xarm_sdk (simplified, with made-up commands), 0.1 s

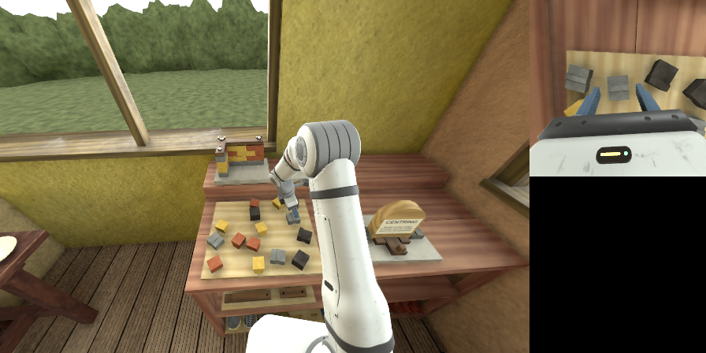R 587 103 94, 10 -32 -94, -95 -31 0, 65. Base. Head 8 39. Camera 9 162 753, 77 10 -63, 13 -99 0
arm.set_servo_cartesian([586.9, 103.4, 94.0, 179.8, -19.7, -71.6])
arm.set_gripper_position(501)
base.move(0.0, 0.0, 0.0)
head.move(7.7, 39.4)

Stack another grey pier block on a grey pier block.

arm.set_servo_cartesian([586.6, 104.1, 87.7, 179.7, -20.1, -71.6])
base.move(0.2, 0.0, 0.0)
